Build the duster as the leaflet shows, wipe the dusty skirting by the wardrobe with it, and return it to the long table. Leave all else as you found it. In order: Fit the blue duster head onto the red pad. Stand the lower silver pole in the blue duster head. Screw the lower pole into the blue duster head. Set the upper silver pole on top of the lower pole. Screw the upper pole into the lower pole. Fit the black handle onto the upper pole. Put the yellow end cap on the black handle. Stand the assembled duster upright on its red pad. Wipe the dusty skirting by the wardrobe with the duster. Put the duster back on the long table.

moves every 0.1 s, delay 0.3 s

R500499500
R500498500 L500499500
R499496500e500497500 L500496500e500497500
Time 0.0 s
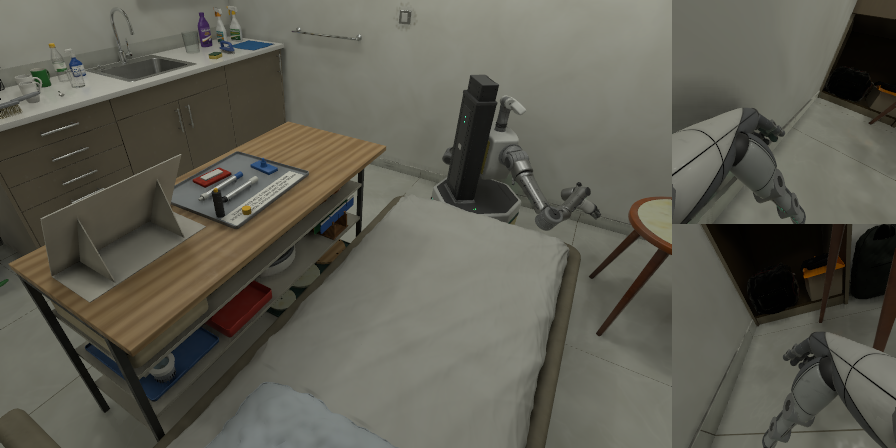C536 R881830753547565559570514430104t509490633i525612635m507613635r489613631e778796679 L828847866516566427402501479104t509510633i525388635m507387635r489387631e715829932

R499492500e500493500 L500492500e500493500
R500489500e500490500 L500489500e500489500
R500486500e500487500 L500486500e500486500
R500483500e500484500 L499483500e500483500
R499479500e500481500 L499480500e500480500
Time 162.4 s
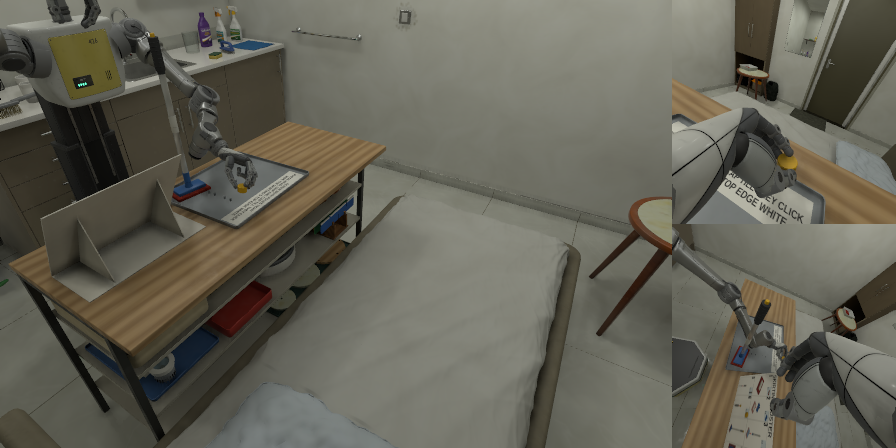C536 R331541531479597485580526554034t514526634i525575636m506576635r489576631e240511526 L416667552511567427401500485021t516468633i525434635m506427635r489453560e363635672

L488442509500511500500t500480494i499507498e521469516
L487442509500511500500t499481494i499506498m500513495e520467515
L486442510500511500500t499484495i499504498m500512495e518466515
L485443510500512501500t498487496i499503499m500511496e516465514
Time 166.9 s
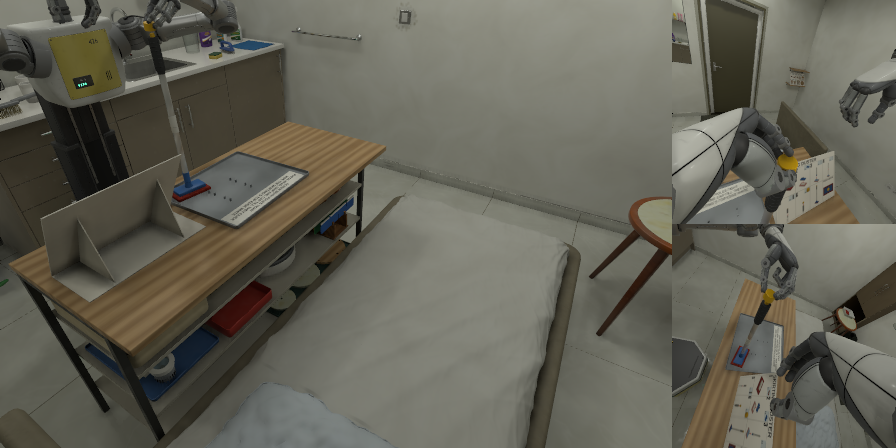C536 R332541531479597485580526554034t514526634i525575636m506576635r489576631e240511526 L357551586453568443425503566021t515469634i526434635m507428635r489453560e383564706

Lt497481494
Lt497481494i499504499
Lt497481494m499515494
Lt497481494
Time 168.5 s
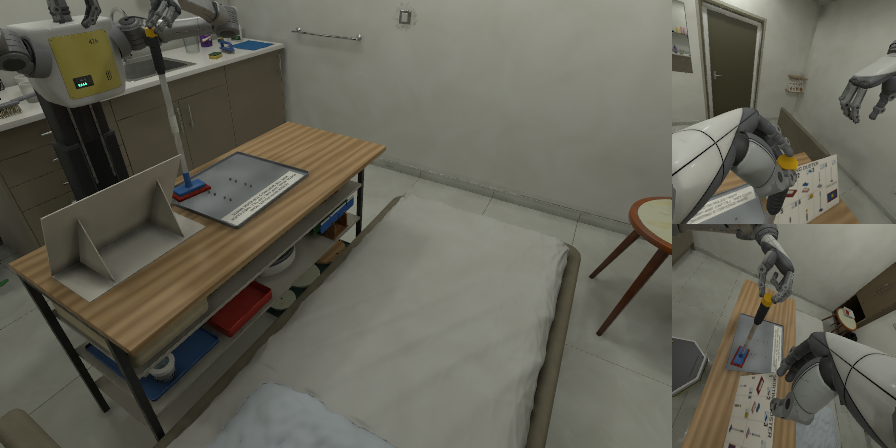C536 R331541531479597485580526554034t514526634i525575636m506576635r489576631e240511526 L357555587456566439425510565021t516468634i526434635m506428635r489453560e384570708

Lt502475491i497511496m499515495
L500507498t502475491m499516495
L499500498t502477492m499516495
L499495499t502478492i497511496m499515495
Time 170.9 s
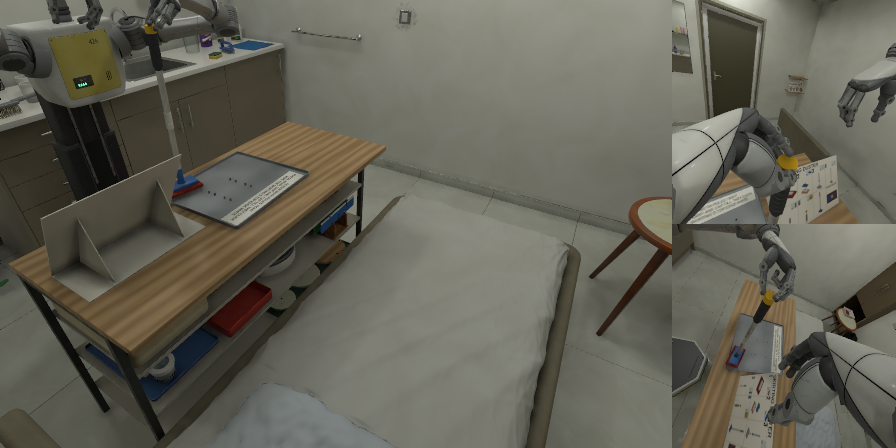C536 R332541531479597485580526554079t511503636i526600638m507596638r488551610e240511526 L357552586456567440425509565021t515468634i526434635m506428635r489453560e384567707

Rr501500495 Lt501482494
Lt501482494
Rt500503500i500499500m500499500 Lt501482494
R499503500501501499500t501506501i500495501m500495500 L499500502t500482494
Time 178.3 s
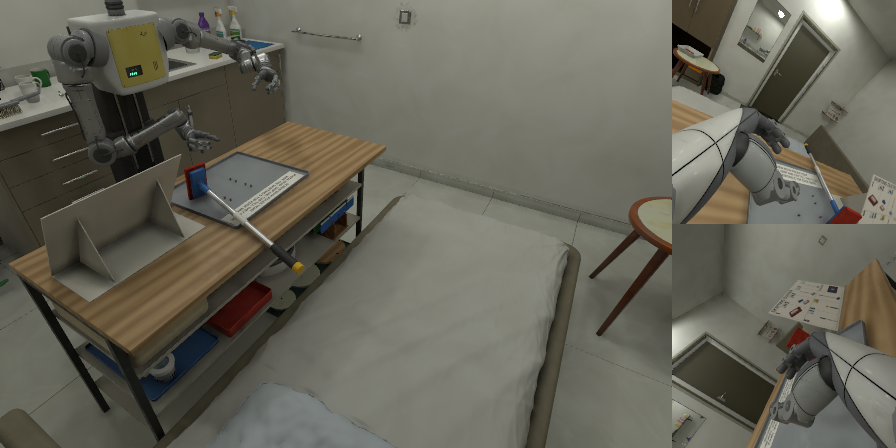C536 R378666632595500468468500405044t514521634i525581635m507581636r489544571e261678633 L425627680465533412407500537052t513483634i525415635m506416635r489457571e377618811

B505525500
B503514500
hold
hold
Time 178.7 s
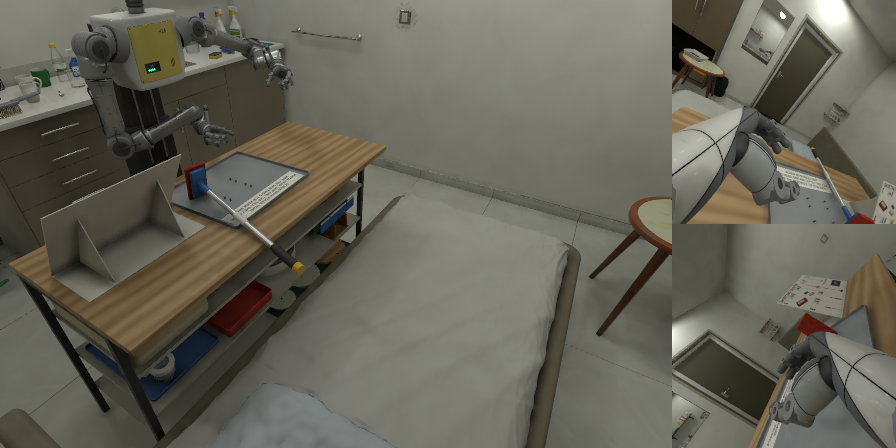C536 R388666643595500468468500405044t514521634i525581635m507581636r489544571e271678645 L435627691465533412407500537052t513483634i525415635m506416635r489457571e388619822

hold
hold
hold
hold
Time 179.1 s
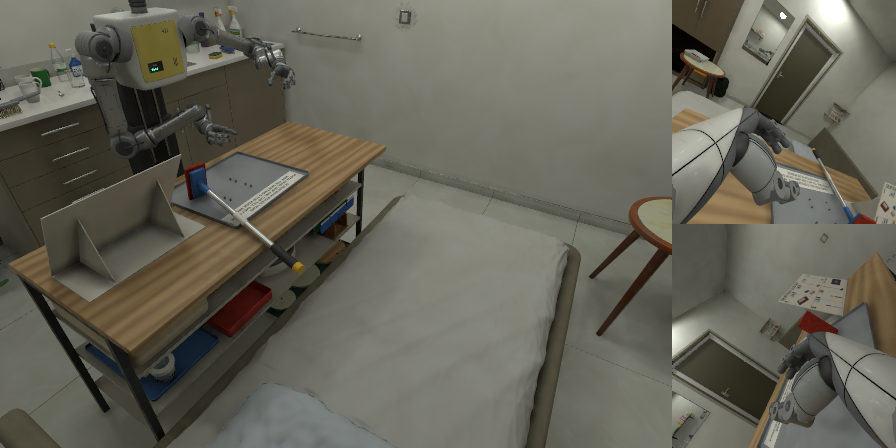C536 R388666643595500468468500405044t514521634i525581635m507581636r489544571e272678646 L435627691466534412407500537052t513483634i525415635m506416635r489457571e388619823

hold
hold
R499493496501501502500
R501486491503502505500
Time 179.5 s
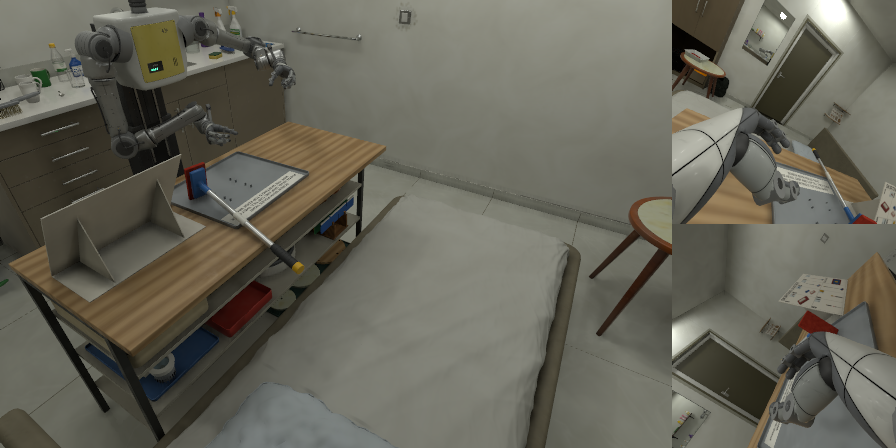C536 R389666644595500468468500405044t514521634i525581635m507581636r489544571e272678646 L436627692466534412407500537052t513483634i525415635m506416635r489457571e388618824

R504478480505503510500
R505475469506505514500e517499496
R507478460507506516500e529497479
R509483454508506517500e534495474
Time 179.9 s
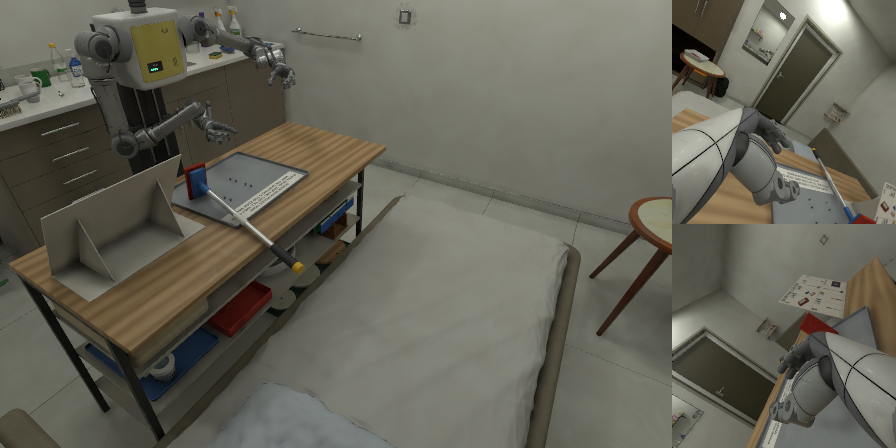C536 R389662639594509466466501406044t514521634i525581635m507581636r489544571e274678647 L436627692466534412407500537052t513483634i525415635m506416635r489457571e388618823

R510488450508506517500e533494480
R510492448508506517500
R509496449508506517500
R509499449508506517500
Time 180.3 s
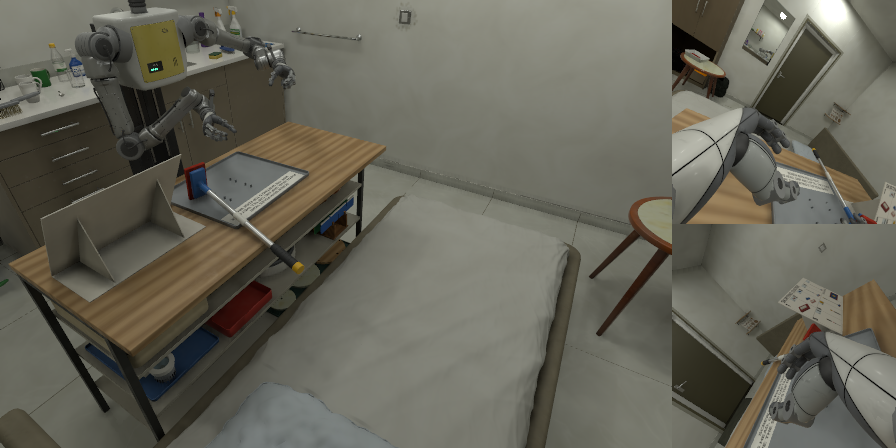C536 R393656620585535461458502409044t514521634i525581635m507581636r489544571e286676638 L436627692466534412407500536052t513483634i525415635m506416635r489457571e388618823

R510501449508506517500e535488487
R511502448508506517500e537486487
R511504448508506517500e537483482
R510506448508507518500e536480476
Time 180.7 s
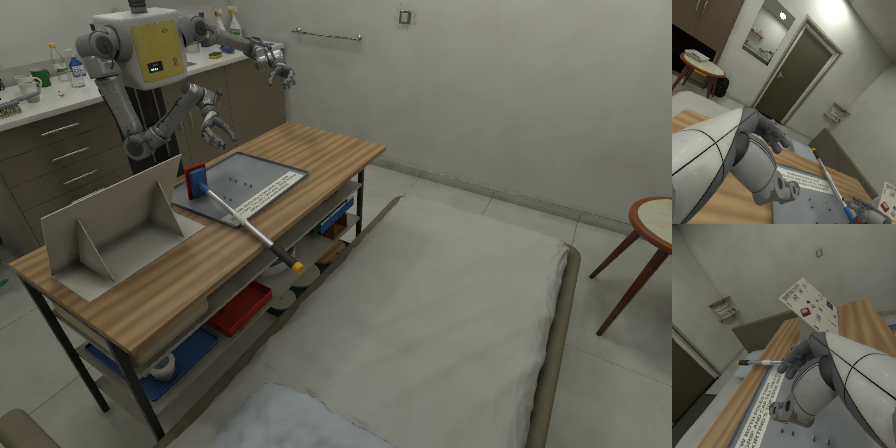C536 R397656599570559460450501414044t514521634i525581635m507581636r489544571e299673632 L436627692466534412407500536052t513483634i525415635m506416635r489457571e388618824

R510508448507507518500
R511509449507506517500
R511511450508506517500
R510514450508506517500
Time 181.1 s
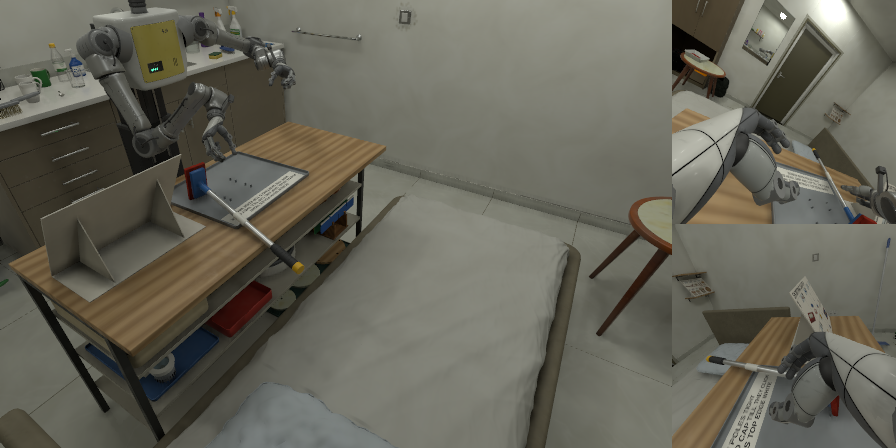C536 R401660577549579463442497419044t514521634i525581635m507581636r489544571e314665623 L436627692466534412407500536052t513483634i525415635m506416635r489457571e388618824

R510518451507506517500
R510521454507506516500
R508522462506505514500
R505520472505504512500
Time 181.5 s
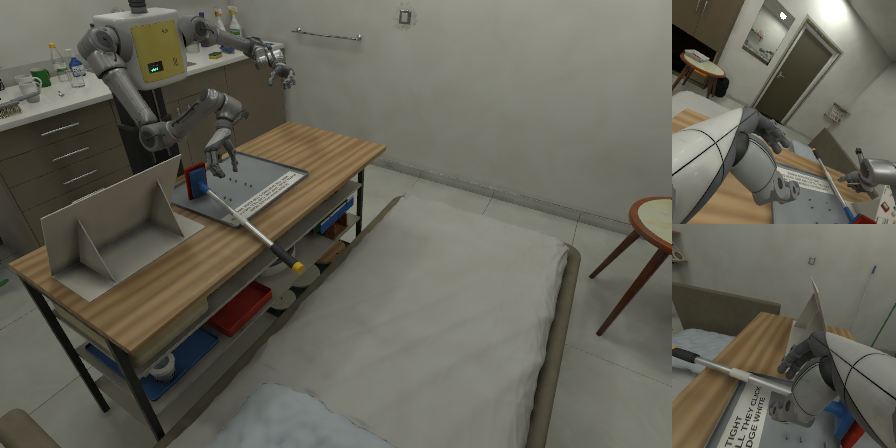C536 R405667556524593471437492423044t514521634i525581635m507581636r489544571e328652613 L436627692466534412407500536052t513483634i525415635m506416635r489457571e388618824

R502513483502503507500
R500506492500501503500
R498502497
L498499500
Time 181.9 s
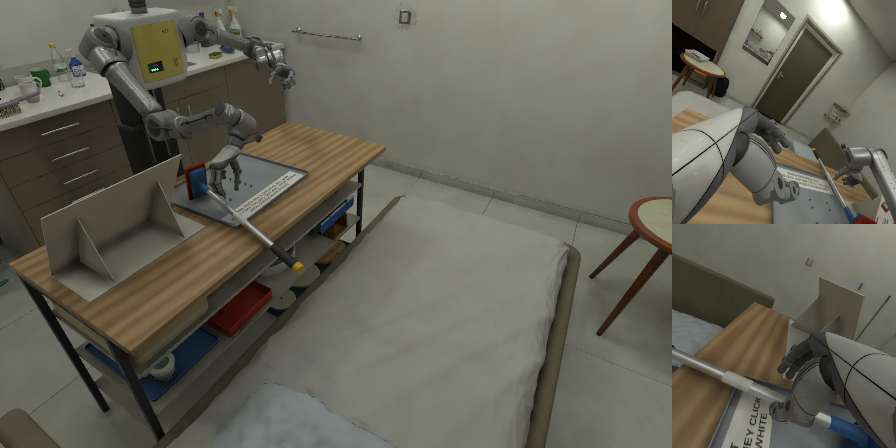C536 R408676545506597478434487426044t514521634i525581635m507581636r489544571e338639607 L436627692466534412407500536052t513483634i525415635m506416635r489457571e388618824

hold
hold
R499503498
R499508497
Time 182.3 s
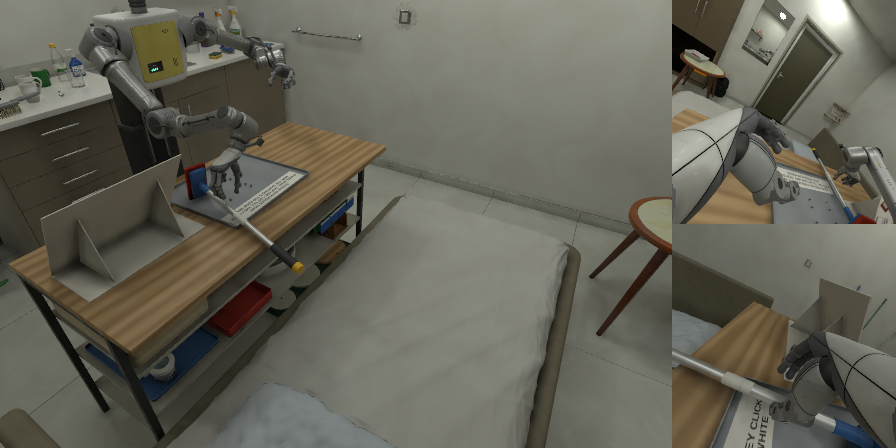C536 R407676544505597477434486426044t514521634i525581635m507581636r489544571e339638607 L436627692466534412407500537052t513483634i525415635m506416635r489457571e388618824

R499514495
R498518494
R499520493
R499521493
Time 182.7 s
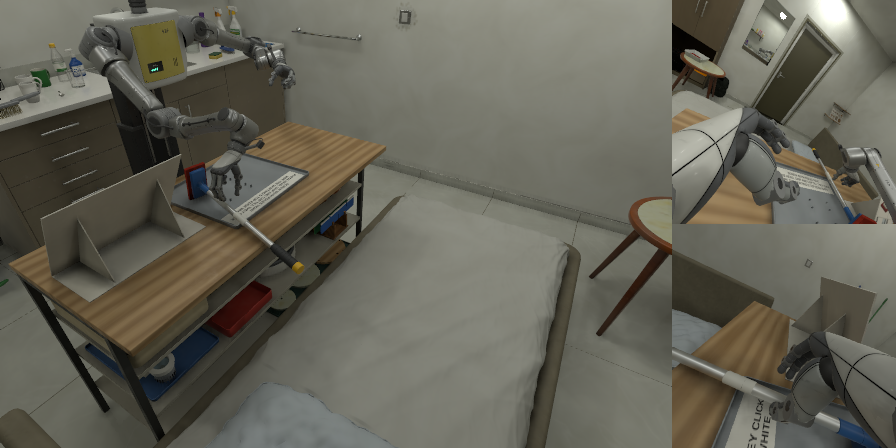C536 R408680543505597477434486426044t514521634i525581635m507581636r489544571e339638607 L436627692466534412407500537052t513483634i525415635m506416635r489457571e388618824

R499516495
R499510497
R498504498
R498501499
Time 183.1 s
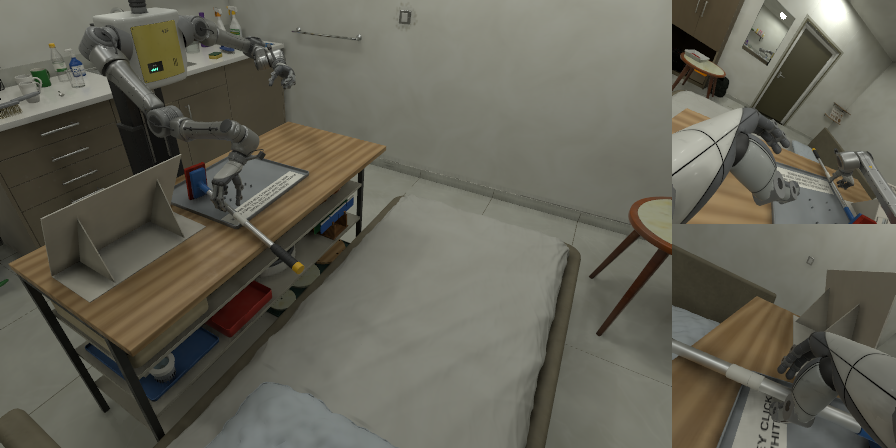C536 R408689540505597477434486426044t514521634i525581635m507581636r489544571e340636607 L436627692466534412407500537052t513483634i525415635m506416635r489457571e388618824

hold
hold
Rt500502500i500498500m500497499
Rt501505500i500495500m500494499
Rt501508500i500492500m500491500
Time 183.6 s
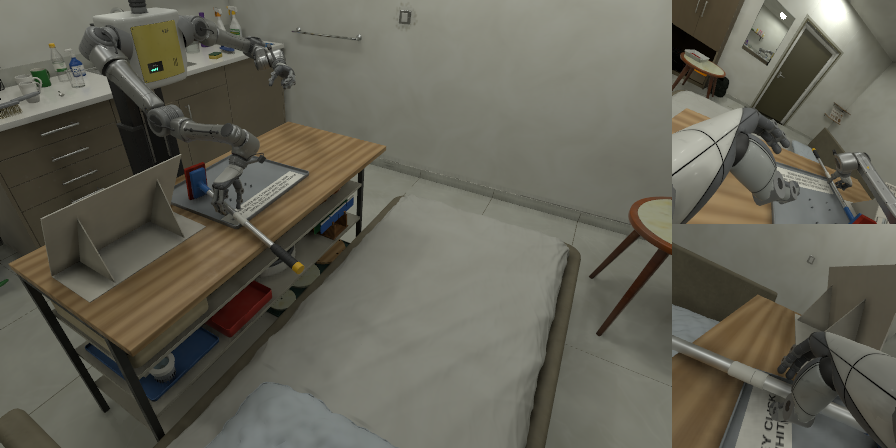C536 R408690539505597477434486426044t514521634i525581635m507581636r489544571e341636607 L436627692466534412407500537052t513483634i525415635m506416635r489457571e388618824

Rt502510500i500490500m500490500
Rt502510500i500489500m500489500
Rt501508501i500495500m500495500
Rt500502501i500495500m500501500
Rt500505498i500495499m500495498
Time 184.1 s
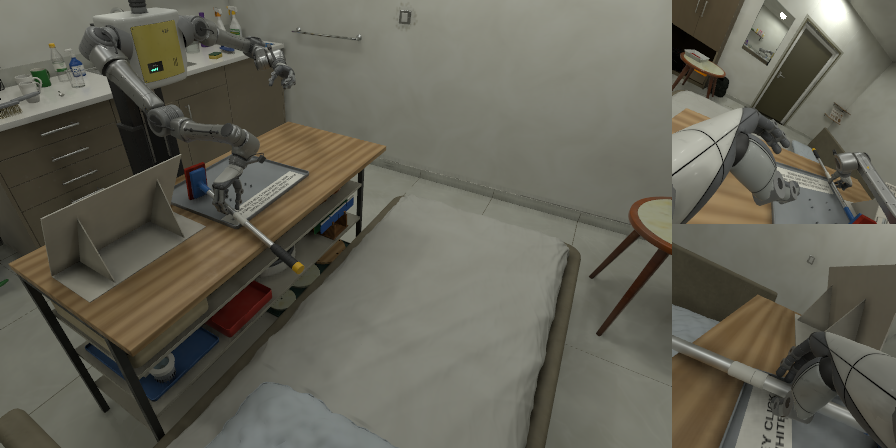C536 R408690540505597477434486426024t515530634i525571636m507570635r489544571e341636607 L436627692466534412407500537052t513483634i525415635m506416635r489457571e388618824

Rt502522491i498487495m499486494r500500497
Rt504535483i497481492m499480491
Rt504534484m499483492r500500497
Rt504536482i497481492m499481491r500500497
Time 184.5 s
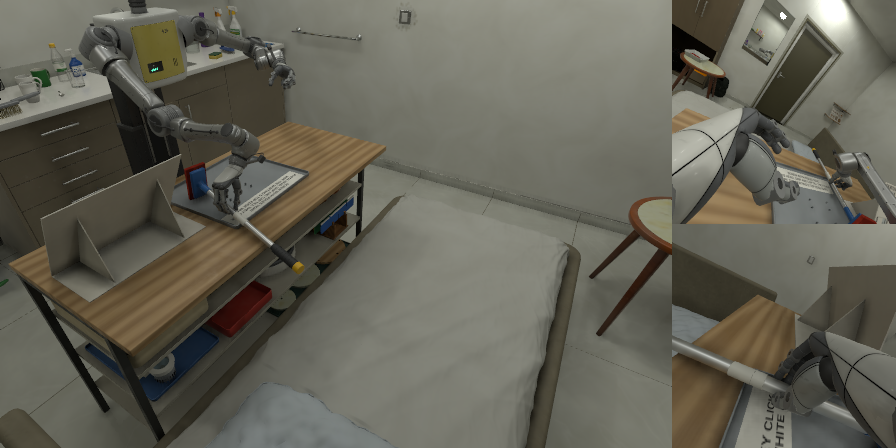C536 R408690539505597477434486426017t516534634i526567636m507568635r489544571e341636606 L436627692466534412407500537052t513483634i525415635m506416635r489457571e388618824

Rt504536483r500500497
Rt504534484i496482493r500500497
Rt503532486m500482492r500501497
Rt503529488i497484494m500484493r500501497
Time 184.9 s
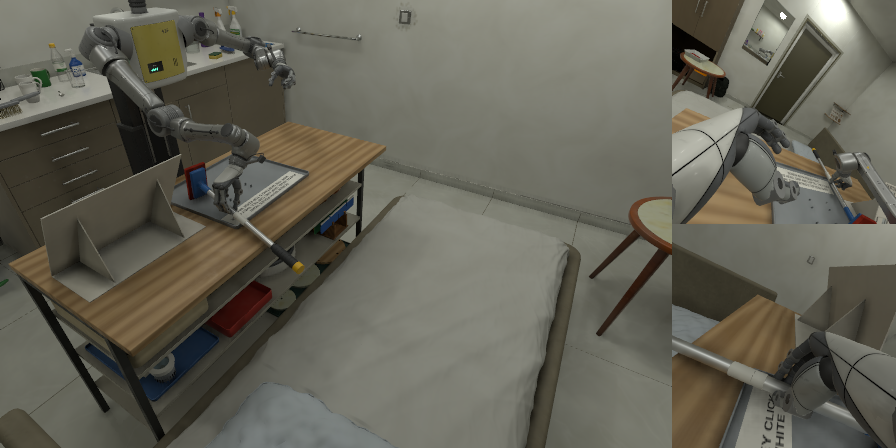C536 R408690540505597477434486426014t516536633i526565635m506567635r489544567e341636607 L436627692466534412407500537052t513483634i525415635m506416635r489457571e388618824

Rt502527489i498485495m500485493r500501497
R497499501t502525490i498486495m500486494e501496496
Rt501523491i498487495m500487494r500501498
Rt501522492i498488496m500488495
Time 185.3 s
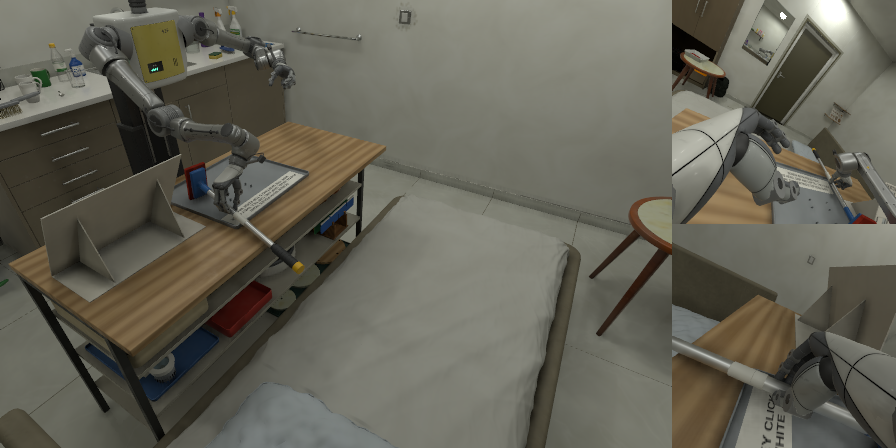C536 R408690539505597477434486426014t516536633i525565635m506567635r489545563e341636607 L436627692466534412407500537052t513483634i525415635m506416635r489457571e388618824

Rt501521492r499502499
Rt501522492
Rt501522492
R498498500t501523492m499487495
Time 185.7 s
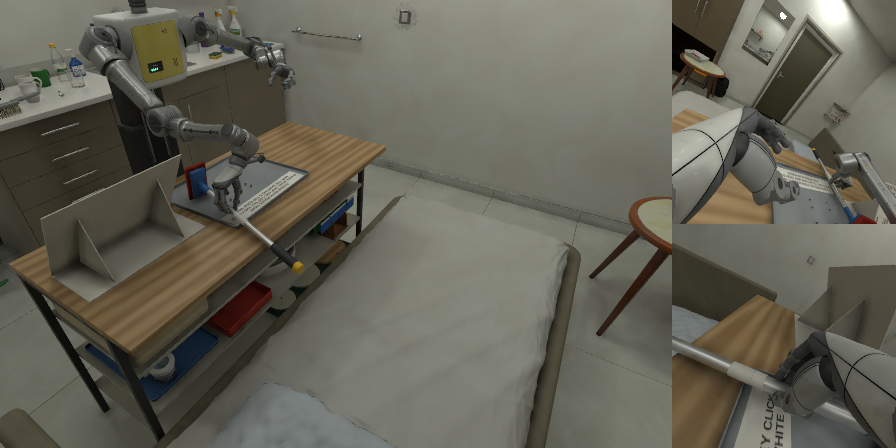C536 R408690540505597477434486426015t516535634i525565635m507567635r489547560e340636606 L436627692466534412407500537052t513483634i525415635m506416635r489457571e388618824

R498494500t501523492
R498489500t501523492
R498483500t501523491i499489496m499489494
R498483501t501522492i499490497m499489495
R498485500t501521492i499491497m499490495
R499490500t501521493
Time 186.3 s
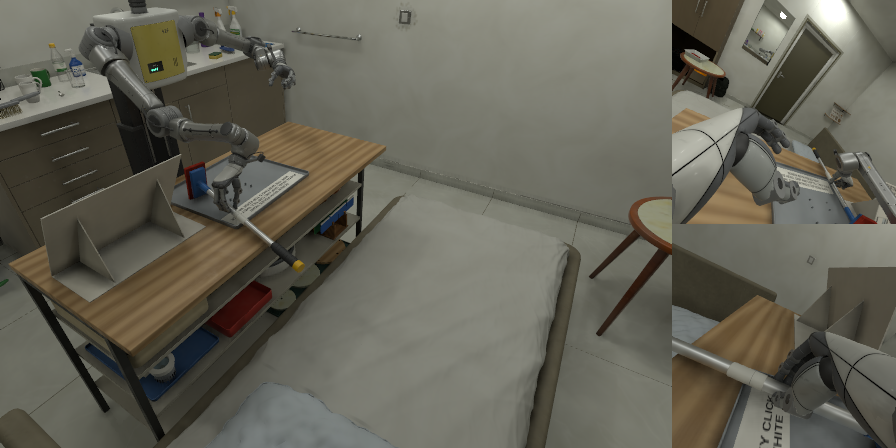C536 R408687540505597477434486426015t516534634i525564635m507566636r488547560e339637606 L436627692465534412407500537052t513483634i525415635m506416635r489457571e388618824

Rt501520493
Rt501520493
R498498500t501520493i498492497
Rt501520493
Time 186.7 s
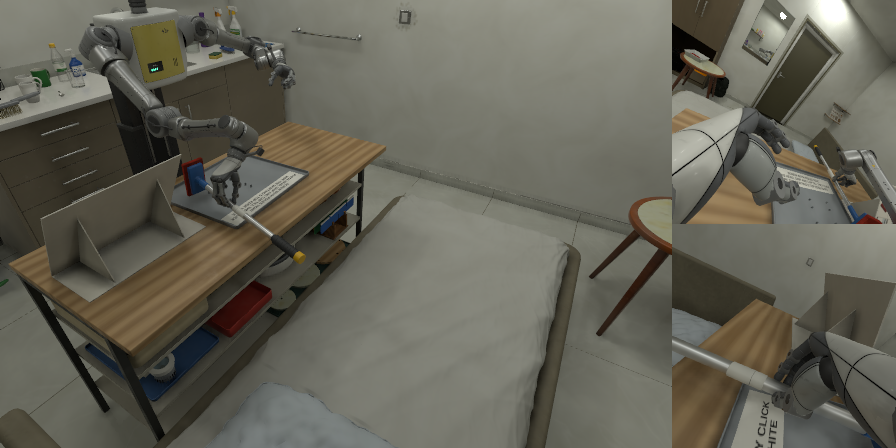C536 R408683540505597477434486426015t516534634i526564635m507566636r488547560e339636605 L436627692466534412407500537052t513483634i525415635m506416635r489457571e388618824

R498497500t501520493
R498492501499500497500t501521492i499491496
R500485503497500495500t501522492i499490496m500489495
R501475507494499491500t501523492
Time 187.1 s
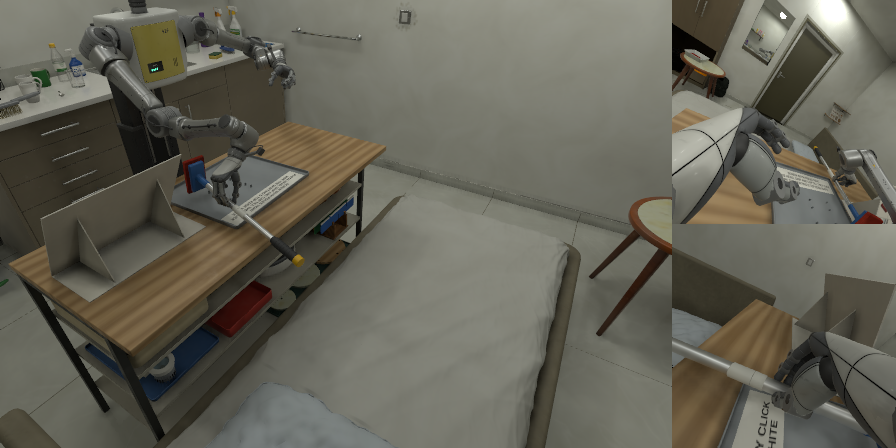C536 R408683540505597477434486426015t516534634i525565635m506566636r488547560e339636605 L436627692466534412407500537052t513483634i525415635m506416635r489457571e388618824

R502466512492498488500t501526490i498488496m499487494
R502463516491497486500t501526490
R502463519490497485500t502527489i498488496m499486493e485518507
R500466520490497484500t501527490m500486494
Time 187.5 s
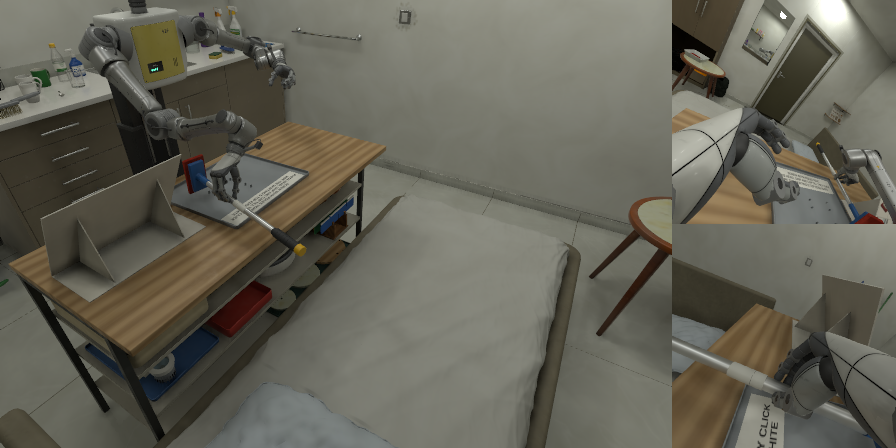C536 R409675541515595471433488426015t516535634i526564635m507566636r488547560e335643608 L436627692465534412407500537052t513483634i525415635m506416635r489457571e388618824

R498468521490497484500t501526490
R496471522490497484500t501525490i498489496
R494472523490498484500t501523492i498490497m499487495
R492473524490498484500t501521493i498492498m499488495
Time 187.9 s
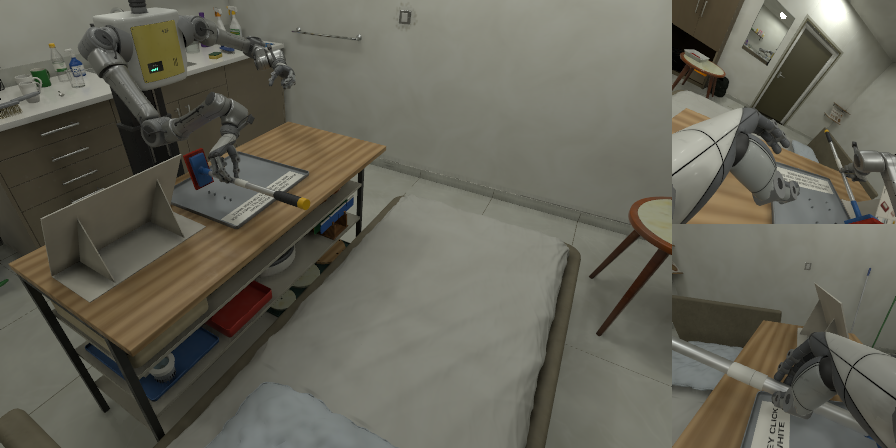C536 R411660549536584460435492425014t516535634i526564635m507566636r488547560e327652612 L436627692465534412407500537052t513483634i525415635m506416635r489457571e388618824

R491474525490498484500t500520494m499489495
R488477526490497484500t500518494i498493497m499490495e480516510
R486479527490497484500t500515495i499494498m499491496e478516509
R484480527490497484500t500513496i499496499m500493497
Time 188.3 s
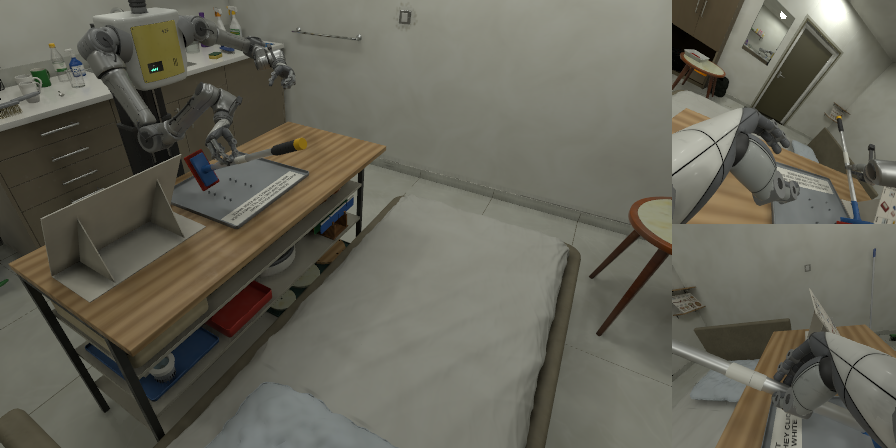C536 R410648559556566450436496423014t516534634i526564635m507566636r488547560e320659617 L436627692465534412407500537052t513483634i525415635m506416635r489457571e388618824

R484482527490498485500t500515495i499495498m500492496e476512504
R482484528490498484500t500517495i499494498m500491496e473509495
R481487529490497484500t500517495e471507490
R479489529490497484500t500520493i499492497m499490495e470509495
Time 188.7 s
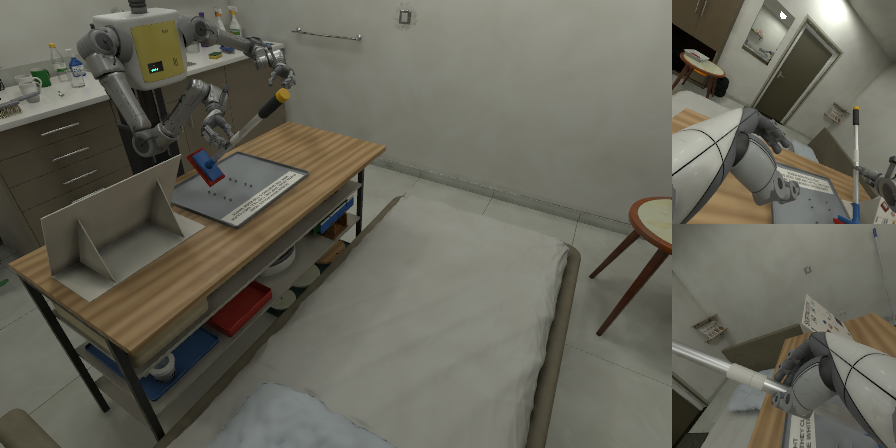C536 R405638570571544445439499421015t516534634i525564636m507566636r488547560e309666621 L436627692465534412407500537052t513483634i525415635m506416635r489457571e388618824

R478491529490497484500t500520493e471510503
R477494530490497484500t500520494i499493498
R476496530490497484500t501521493i499492498m500489496
R475498529490498484500t501522492m500489495
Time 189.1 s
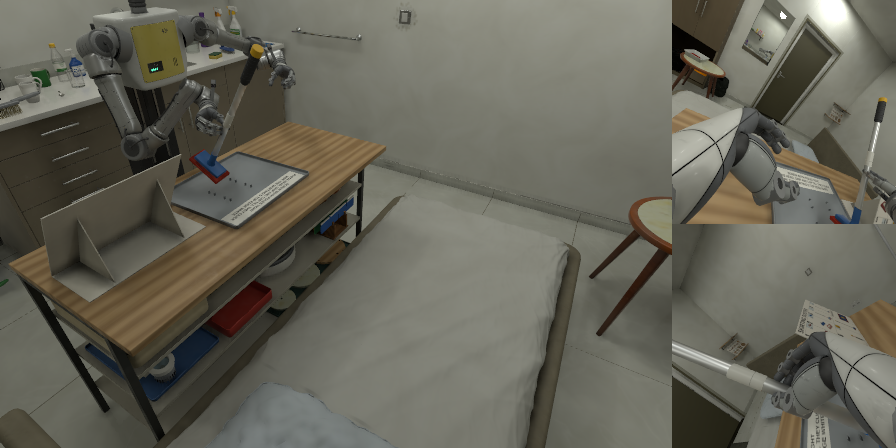C536 R398632583580518443442501419015t516534634i526563635m507566636r488547560e297670620 L436627692465534412407500537052t513483634i525415635m506416635r489457571e388618824

R474501529489498484500t501521492
R474504528490497485500t500519493i498493497m500490495e469505506
R476505527491495485500t500517495m499490496e470503502
R481505523493492488500t500517495i499494498e473500496
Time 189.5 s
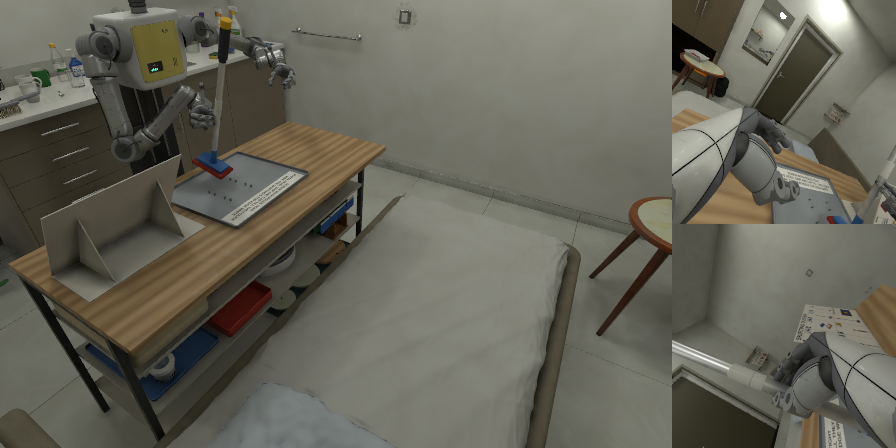C536 R388630596583491446445502416014t516534634i526564636m507566636r488547560e283674625 L436627692465534412407500537052t513483634i525415635m506416635r489457571e388618824

R488505518496488492500t500521493i499492497m499489495
R495504514498485496500t501522492
R499503511499482499500t501521493
R500502510499481500500t500521493i498493498
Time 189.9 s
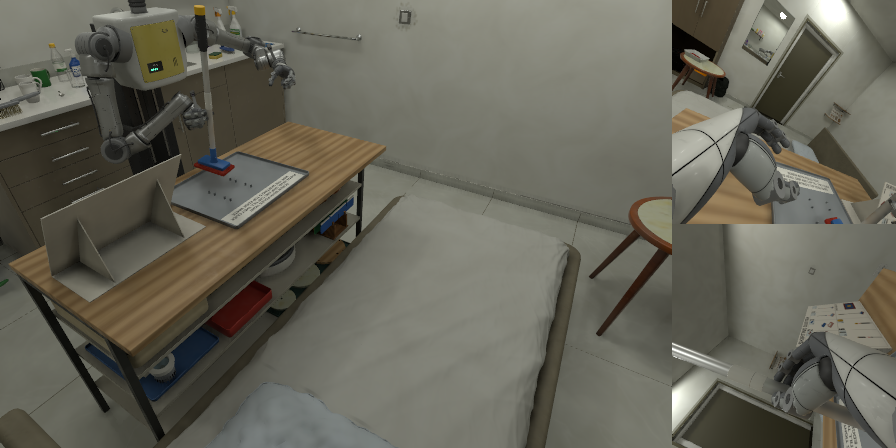C536 R379631608584470456454501411015t516534634i526564635m506566636r488547560e271674624 L436627692465534412407500537052t513483634i525415635m506416635r489457571e388618824

R500502510500481500500t500521493
R500502510500481500500t500521493
R500503511500481500500t500521493m500490496
R501503511500481500500t500521493i499492497
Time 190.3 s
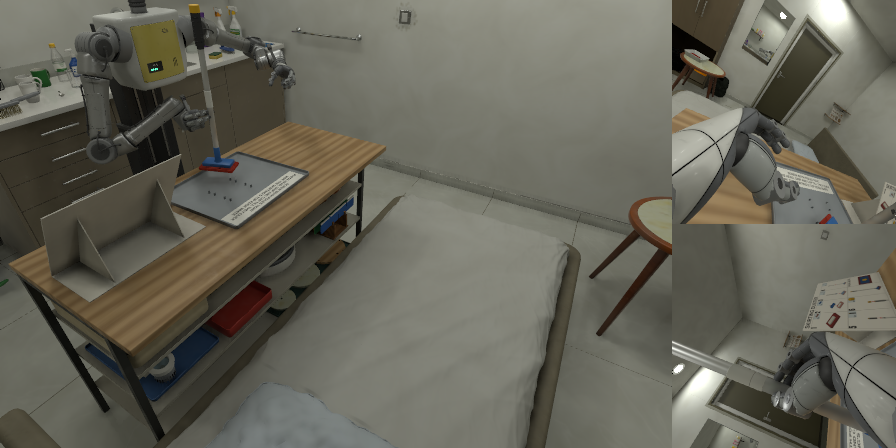C536 R380632614592467479478501402014t516534634i525564635m507566635r488547560e262670614 L436627692465534412407500537052t513483634i525415635m506416635r489457571e388618824

R501503510500481500500t500521493
R501503509499481500500t500520493
R502504509499480500500t500520493i499493498e495477467
R502505510500480500500t500520493e497477469
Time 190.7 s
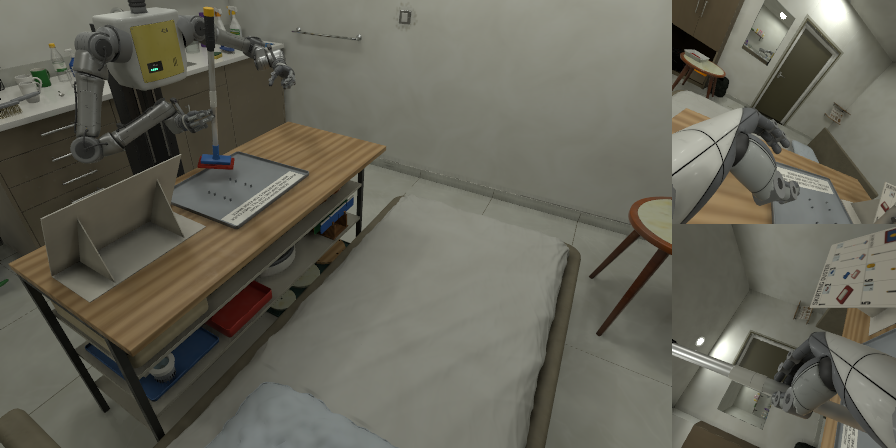C536 R381634620594467505506501400014t516534634i525564635m507566635r488547560e256663602 L436627692466534412407500537052t513483634i525415635m506416635r489457571e388618824

R502505509500481500500t500520493e498478474
R502506508500482500500t500519494e498481478
R502507506499483500500t500518494i499494498e499483482
R501506504499487500500t500518494m499490496e499488487
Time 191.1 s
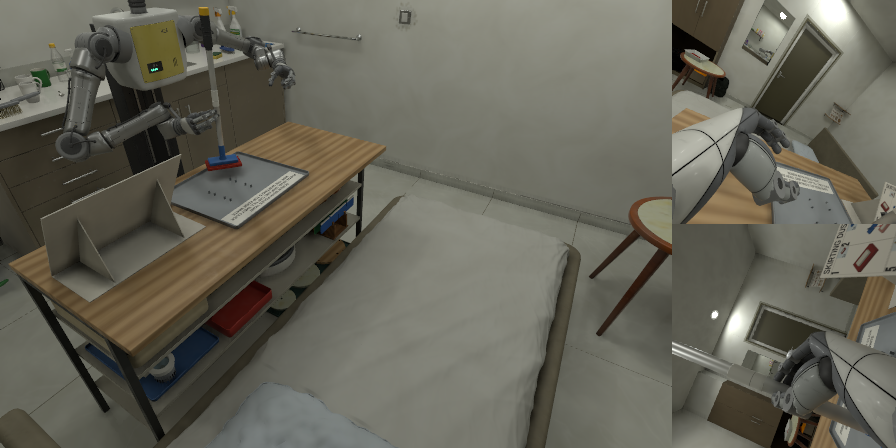C536 R382636625589467531534501406014t516534634i525564635m507566636r488547560e254655590 L436627692466534412407500537052t513483634i525415635m506416635r489457571e388618824

R500504501500492500500t500517494m499491496e500492492
R499502501500496500500t500518494
Rt500518494
Rt500519494i499493498m500490496
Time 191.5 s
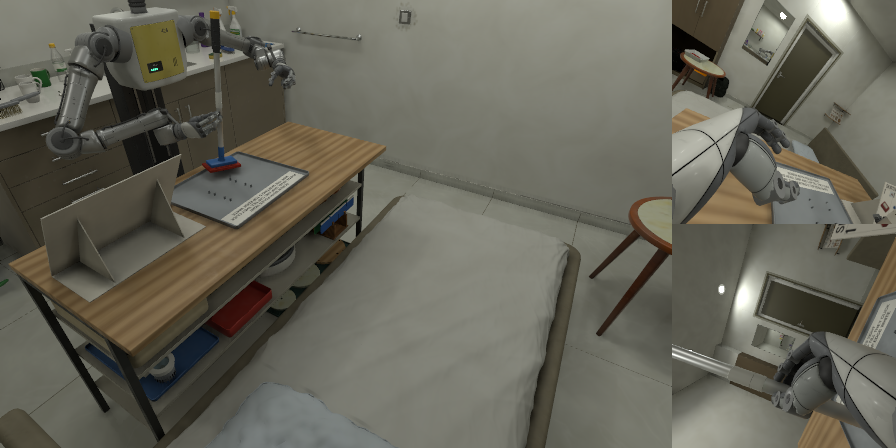C536 R383640628580467550553501415014t516534634i525564635m507566636r488547560e253650585 L436627692466534412407500537052t513483634i525415635m506416635r489457571e388618824

Rt500520493
Rt500520493
Rt500519494
Rt500518494i499494498
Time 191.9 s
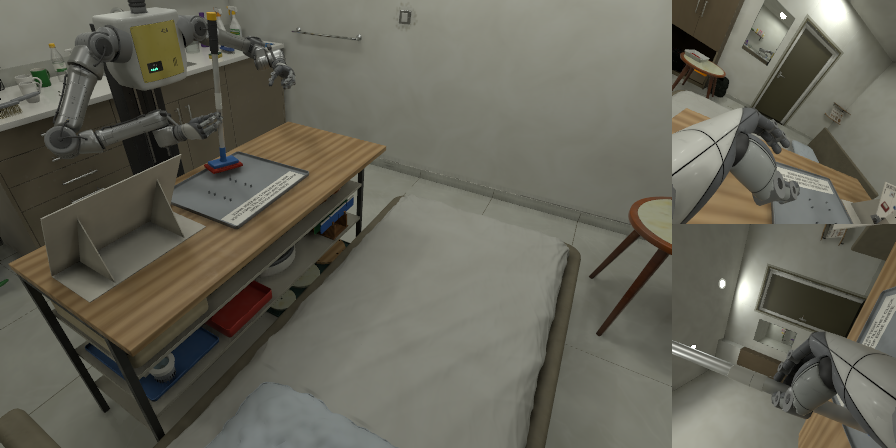C536 R382640628579467552555501416014t516534634i526564635m507566636r488547560e253649585 L436627692466534412407500537052t513483634i525415635m506416635r489457571e388618824

Rt500517495
R499498500t500516495i499495498
R500498500t500517495m499491496
Rt500517494
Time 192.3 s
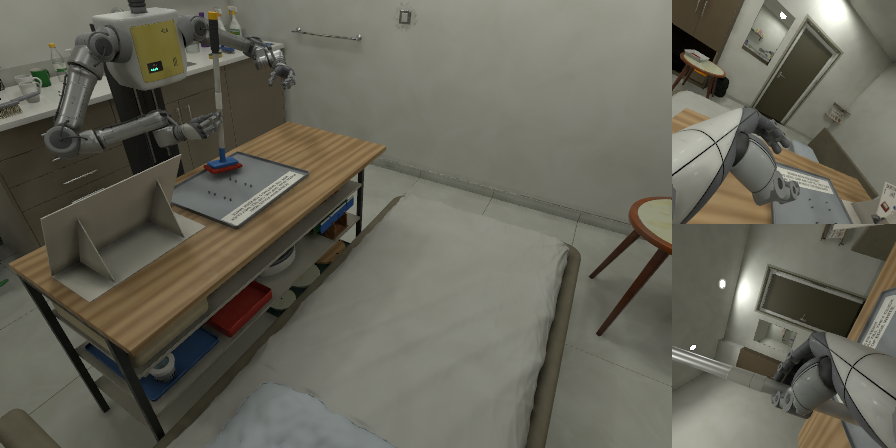C536 R383640628579467552555501416014t516534634i526564636m507566636r488547560e253649585 L436627692466534412407500537052t513483634i525415635m506416635r489457571e388618824

Rt500517494
Rt500518494i499494498m499490496
Rt500520493i499493498m499489495
Rt500522492i499492497
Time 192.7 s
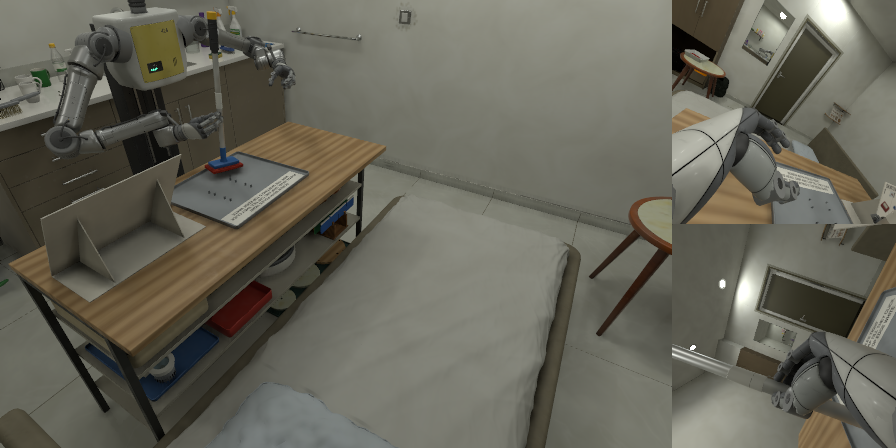C536 R383640628579467552555501416014t516534634i526564635m507566636r488547560e253649584 L436627692466534412407500537052t513483634i525415635m506416635r489457571e388618824

Rt500522492m500488494
Rt500522492
Rt500522492
Rt500523492
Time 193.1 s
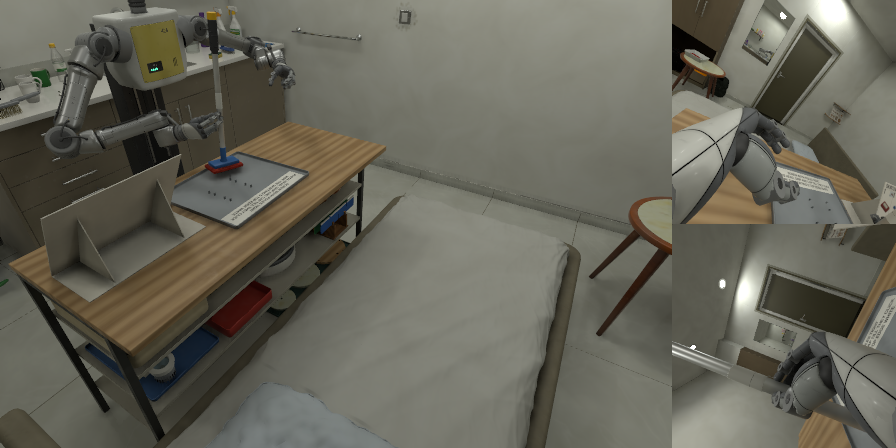C536 R383640628579467552555501416014t516535634i526564635m506566636r488547560e253649585 L436627692466534412407500537052t513483634i525415635m506416635r489457571e388618824

Rt500523492
Rt500523492
R498501500501500499500t500523492
R497504500502500497500t500522492m499488495
